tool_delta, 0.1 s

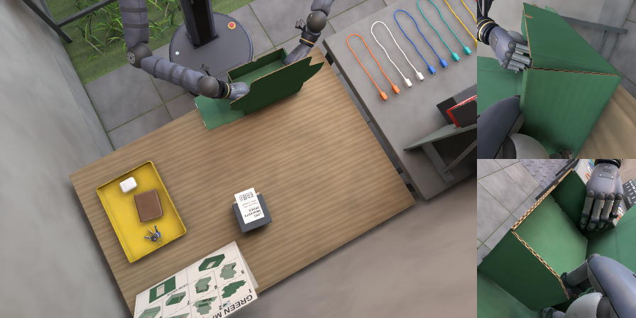R 5 1154 425, 13 98 -17, 91 -4 42, 0, tips 19 42 123, 23 54 125, 5 52 124, -13 50 122, -27 49 109. L 227 1144 514, 22 75 -62, 90 9 43, 4, tips 21 -40 123, 22 -59 125, 4 -60 124, -12 -61 122, -28 -63 109. Base. Camera 1174, 0 99 15, 100 0 0

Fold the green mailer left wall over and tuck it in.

R495500498501500501500t500526487i497483492m500493497r501495498l500500500 L520501513504498496496t498475488i498515494m500506498r500505498l501502500 B500500500
